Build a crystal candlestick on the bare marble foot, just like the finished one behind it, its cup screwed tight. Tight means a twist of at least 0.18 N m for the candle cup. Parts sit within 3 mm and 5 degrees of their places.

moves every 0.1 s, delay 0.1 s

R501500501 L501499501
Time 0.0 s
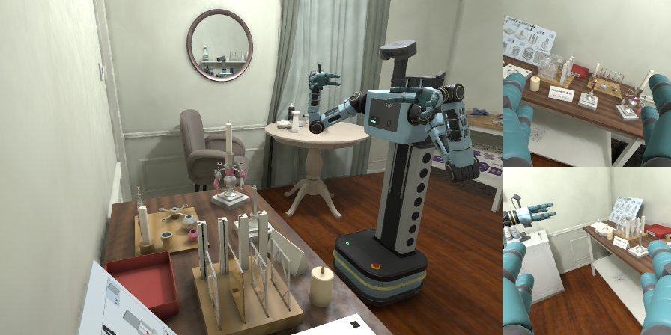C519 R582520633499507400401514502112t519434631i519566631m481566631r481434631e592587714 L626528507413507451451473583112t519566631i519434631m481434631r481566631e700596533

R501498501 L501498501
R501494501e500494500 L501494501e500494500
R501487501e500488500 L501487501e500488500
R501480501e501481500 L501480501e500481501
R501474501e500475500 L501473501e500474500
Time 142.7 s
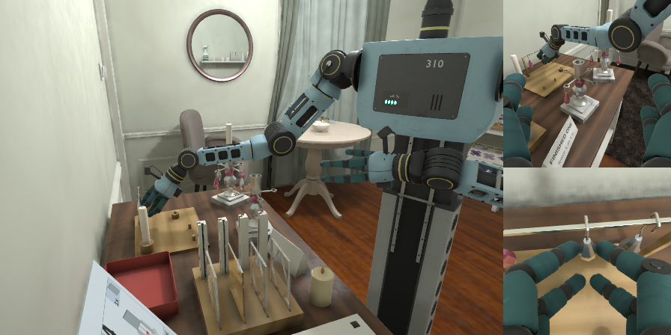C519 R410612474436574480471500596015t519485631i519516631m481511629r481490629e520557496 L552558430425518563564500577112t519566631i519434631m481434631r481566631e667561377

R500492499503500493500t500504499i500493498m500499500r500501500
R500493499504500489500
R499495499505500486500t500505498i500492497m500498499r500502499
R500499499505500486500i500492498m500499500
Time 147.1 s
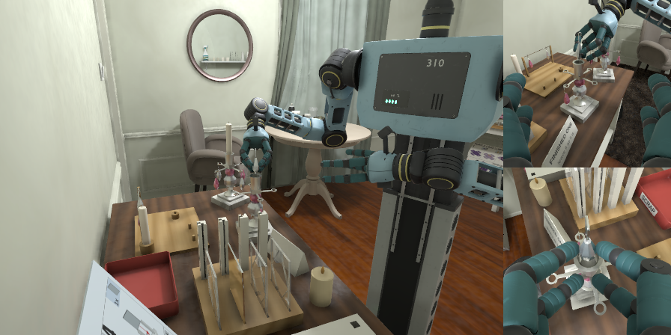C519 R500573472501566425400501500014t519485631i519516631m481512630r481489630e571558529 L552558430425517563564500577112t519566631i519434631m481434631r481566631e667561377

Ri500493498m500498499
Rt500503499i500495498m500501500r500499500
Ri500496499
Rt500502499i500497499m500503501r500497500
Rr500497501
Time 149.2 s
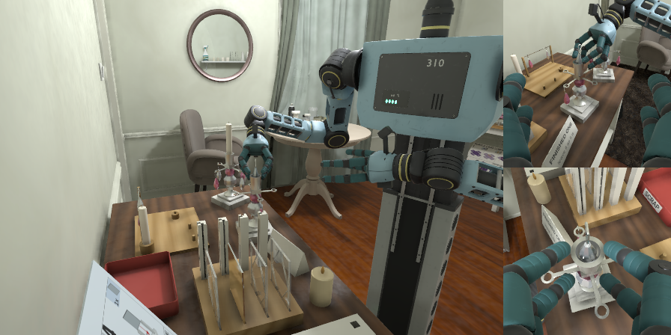C519 R500579472502565424400502500031t519477631i519523631m481522631r481478631e573559528 L552558430425517563564500577112t519566631i519434631m481434631r481566631e667561377

Rm500501500
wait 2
R501498499 L501498500
R501493499e500495498 L501493500e500494500
R501485500e500487498 L501485500e500486500
R501476500e500478499 L501476500e500478500
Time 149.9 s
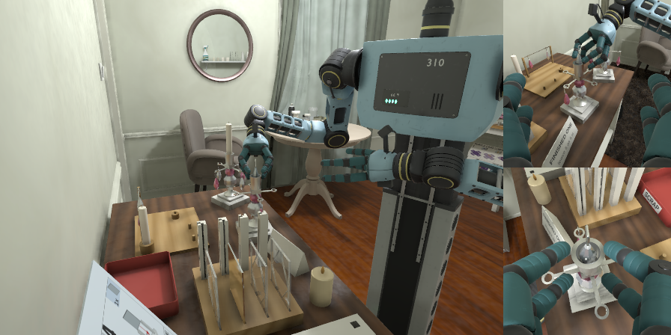C519 R500577471501565424400502500031t519477631i519523631m481523631r481478631e573558528 L552556430425517563564500577112t519566631i519434631m481434631r481566631e667559377

R501469500e499473500 L501469500e499474500
R501466500e499472501 L501466500e499472500
R501468500e499472501 L501468500e499472500
R500471500e500472500 L500471500e500472500
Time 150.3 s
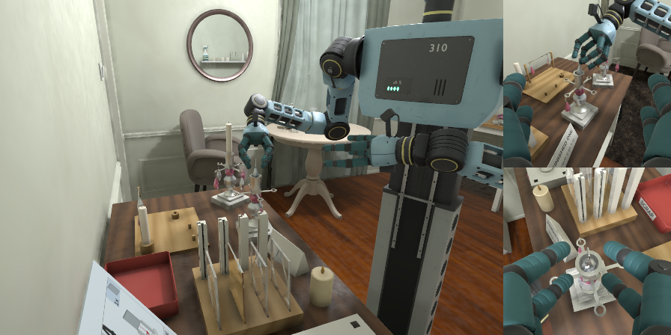C519 R500568471501565424400502500031t519477631i519523631m481523631r481478631e572551528 L552547430425517563564500576112t519566631i519434631m481434631r481566631e667553377

R500471500e500472500 L500471500e500472500
R501472500e501472500 L501472500e500471500
R501472500e501472500 L501473500e501472500
R501473500e501472500 L501473500e501472500
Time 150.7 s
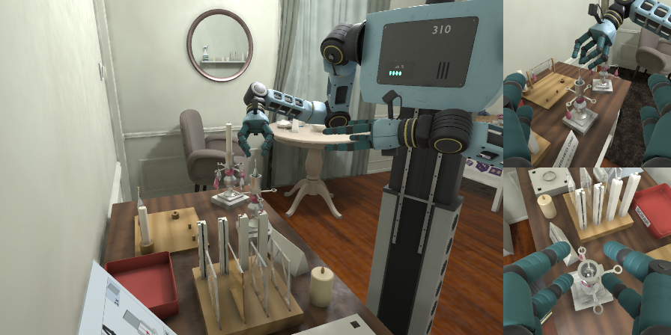C519 R500559471501565424400502500031t519477631i519523631m481523631r481478631e572542528 L552538430425517563564500577112t519566631i519434631m481434631r481566631e667544377

R501472500e500472500 L501473500e500472500
R501475500e501472500 L501475500e501472500
R501480500e502475499 L501481500e502474500
L501489500
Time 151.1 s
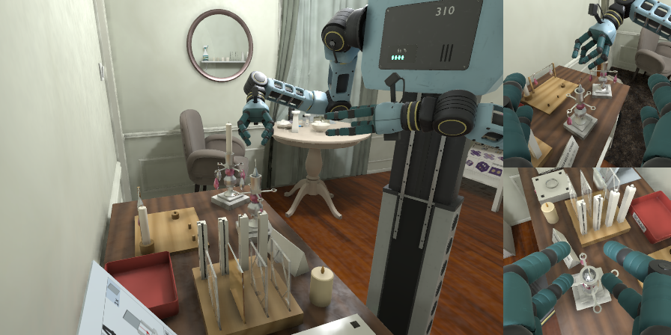C519 R500550471501565424400502500031t519477631i519523631m481523631r481478631e572533528 L552529430425517563564500577112t519566631i519434631m481434631r481566631e667535377

hold
hold
hold
R500500500503494501500i500498500m500499500
R500501499506487501500t500506498i500490497m500490497r500508498
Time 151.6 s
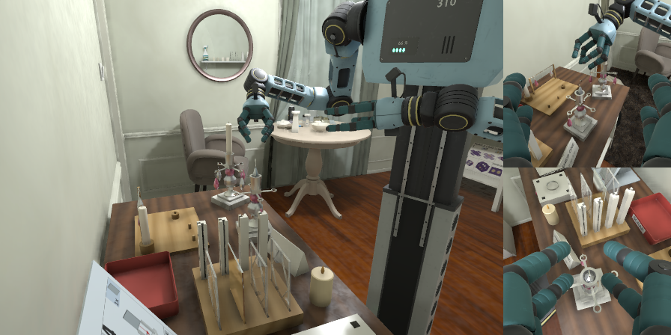C519 R500548471502565424400502500031t519477631i519523631m481523631r481478631e573529528 L552528430425518563564500577112t519566631i519434631m481434631r481566631e667530377

R499502499510476503500t500503500i500497500m500497500r500502501
R498503498513468506500t500508498i500488496m500488496r500511497
R498504498514460510500t500498501i500501501m500502501r500498501e442476528
R498505498515455512500t500499501i500503501m500503501r500498501e439470525
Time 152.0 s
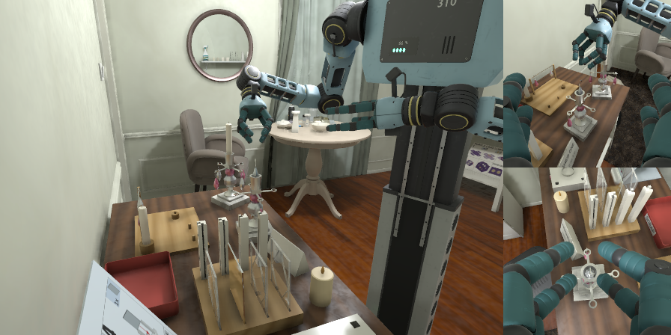C519 R500549471515571431402500479020t519481630i519517630m481517630r481482630e563527531 L552528430425517563564500577112t519566631i519434631m481434631r481566631e667530377

R499505498514452514500e437461525
R500505498512450515500e440461517
R500505498510449515500e445464509
R501506498508449514500e451469501
